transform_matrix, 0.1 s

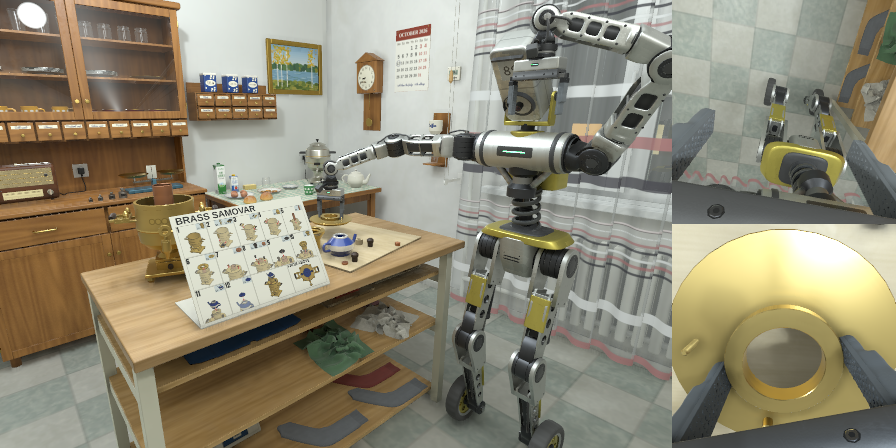R 347 -671 95, 0 0 -100, 50 -87 0, 90. L 308 147 528, 0 0 -100, 0 -100 0, 110. Base. Camera 1356 670 524, -59 -76 -27, -79 61 -1
right matrix: 0.866 0.501 0.002 0.347 0.501 -0.866 -0.003 -0.671 0.001 0.004 -1.000 0.095; gripper: 0.090
left matrix: 1.000 0.000 -0.001 0.308 0.000 -1.000 0.001 0.147 -0.001 -0.001 -1.000 0.528; gripper: 0.110
base: 0.000 0.000 0.000

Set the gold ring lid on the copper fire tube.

right matrix: 0.984 0.176 0.000 0.354 0.176 -0.984 -0.003 -0.662 0.000 0.003 -1.000 0.146; gripper: 0.079
left matrix: 1.000 0.000 -0.001 0.307 0.000 -1.000 0.001 0.148 -0.001 -0.001 -1.000 0.528
